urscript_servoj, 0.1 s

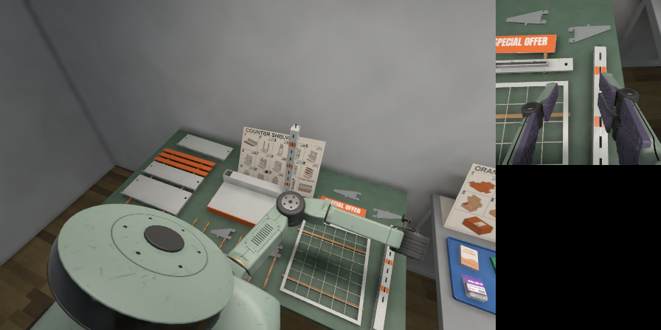R joints 11 97 87 84 123 96 -90, 727 -464 920, 64 0 -77, -2 -100 -2, 49. Torso joints 618. Base. Camera 58 -198 1796, 64 31 -70, 41 -91 -2
servoj([0.1951, 1.6976, 1.5251, 1.4619, 2.1409, 1.6793, -1.5722])
rq_move(151)
set_torso([0.618])
set_base([0.000, 0.000, 0.0000])

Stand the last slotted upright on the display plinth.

servoj([0.2627, 1.6197, 1.4508, 1.2675, 1.9497, 1.6771, -1.4369])
